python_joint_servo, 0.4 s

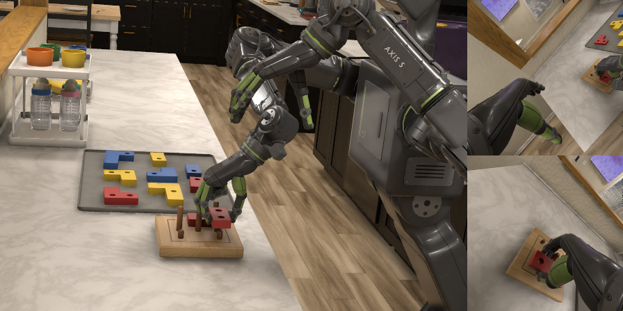R joints 104 -1 -110 102 63 -78 110, 431 94 992, -1 -2 -100, 100 -1 -1, 33, tips 15 24 124, 23 72 125, 6 72 125, -10 43 56, -22 42 51. L joints 118 76 -74 108 100 -93 18, 402 348 1265, 0 -1 -100, -96 29 0, 96, tips 15 12 123, 21 -106 124, 4 -106 125, -13 -107 122, -28 -104 102. Torso joints 468. Base. Camera 687 1575 1555, -17 -95 -28, -98 15 9
right.servo_j([1.815, -0.024, -1.915, 1.783, 1.106, -1.368, 1.924])
right.gripper.move(0.033)
right.move_thumb(0.015, 0.024, 0.124)
right.move_index(0.023, 0.072, 0.125)
right.move_middle(0.006, 0.072, 0.125)
right.move_ring(-0.010, 0.043, 0.056)
right.move_little(-0.022, 0.042, 0.051)
left.servo_j([2.058, 1.333, -1.290, 1.879, 1.737, -1.623, 0.320])
left.gripper.move(0.096)
left.move_thumb(0.015, 0.012, 0.123)
left.move_index(0.021, -0.106, 0.124)
left.move_middle(0.004, -0.106, 0.125)
left.move_ring(-0.013, -0.107, 0.122)
left.move_little(-0.028, -0.104, 0.102)
torso.move(0.468)
base.move(0.000, 0.000, 0.000)

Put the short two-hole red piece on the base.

right.servo_j([1.724, -0.022, -1.910, 1.770, 1.022, -1.397, 1.925])
right.gripper.move(0.018)
right.move_thumb(0.017, 0.043, 0.119)
right.move_index(0.022, 0.061, 0.123)
right.move_middle(0.006, 0.063, 0.123)
right.move_ring(-0.011, 0.042, 0.056)
left.servo_j([2.058, 1.332, -1.290, 1.878, 1.738, -1.624, 0.319])
